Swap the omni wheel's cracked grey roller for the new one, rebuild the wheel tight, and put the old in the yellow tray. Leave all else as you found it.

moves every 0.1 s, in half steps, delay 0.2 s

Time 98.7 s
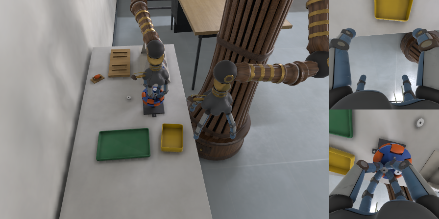C548 R493716470500600500536500593019t500481678i520499678m500519678r482499677e471614567 L557698408500600500428500569196t500610679i610500679m500390679r390500679e658636434

Rm500501500
Rm500501499
Ri500499499
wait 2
R500500504
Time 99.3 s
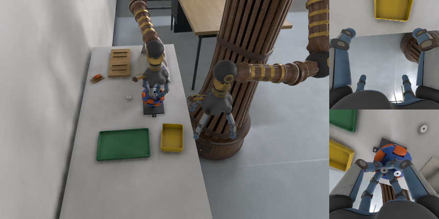C548 R493716470500600500532500595022t500479678i521498678m500521678r480499677e470614567 L557698409500600500428500569196t500610679i610500679m500390679r390500679e658636434

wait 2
R501498502r501500500
hold
R501494502500522500500
R501488502501564502500
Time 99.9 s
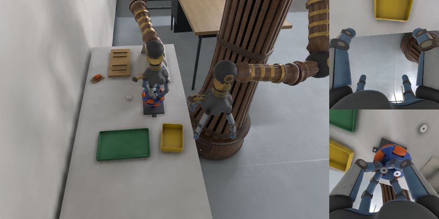C548 R493716470500600500532500595023t500479678i521498678m500521678r480499677e470614567 L557698408500600500428500569196t500610679i610500679m500390679r390500679e658636434

R501488502501590502500
R501492504500598500500i500501500
R501498504500598500500e525538510
R499500503501598502500t500499500i501501500m500501500r499500500
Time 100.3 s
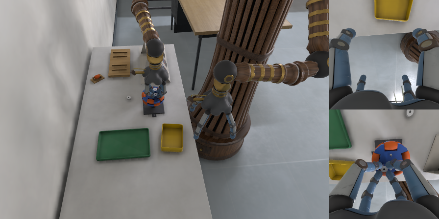C548 R493714470500600500581500559023t500479678i521498678m500521678r480499677e474621570 L557698408500600500428500569196t500610679i610500679m500390679r390500679e658636434

R499500503501598502500i501501501m500502501r498500501
R501500502500598500500
R503500501500598500500i501500501
R503500503501598502500i501500500r498501500e534536500
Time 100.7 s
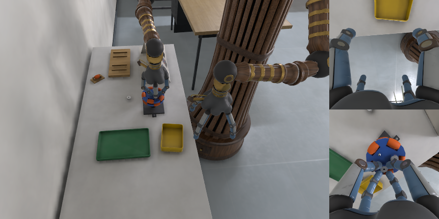C548 R493714470501600500599499487025t500478678i522500679m500522678r479499678e481630573 L557698408500600500428500569196t500610679i610500679m500390679r390500679e658635434

R503498503501598502500t500499500r498501500
R501498502501598502500t500499501r499500501
R501500502501598502500
R501500502499598503500e542534497
